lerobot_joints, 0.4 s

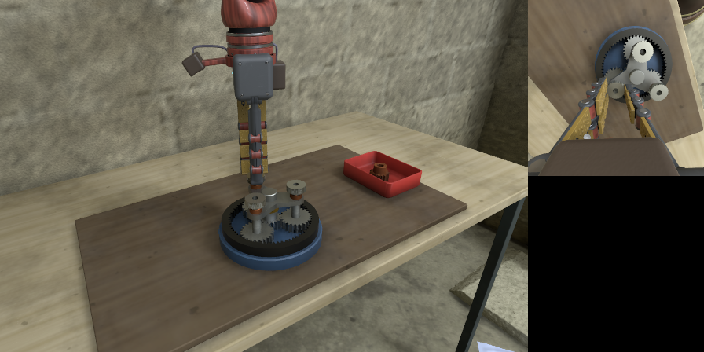R joints 12 22 35 86 0 37 133, 602 -123 123, 1 0 -100, -56 83 -1, 27. Torso joints 262. Base. Camera 349 308 367, 43 -78 -46, -88 -47 -3
{"j1.pos": 12.3, "j2.pos": 21.8, "j3.pos": 35.3, "j4.pos": 85.5, "j5.pos": 0.2, "j6.pos": 36.6, "j7.pos": 133.4, "grip.pos": 20, "t1.pos": 261.5, "forward.pos": 0.0, "left.pos": 0.0, "turn_left.pos": 0.0}

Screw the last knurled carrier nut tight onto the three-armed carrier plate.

{"j1.pos": 12.5, "j2.pos": 21.7, "j3.pos": 35.3, "j4.pos": 85.6, "j5.pos": 0.8, "j6.pos": 36.5, "j7.pos": 137.8, "grip.pos": 14, "t1.pos": 261.5, "forward.pos": 0.0, "left.pos": 0.0, "turn_left.pos": 0.0}
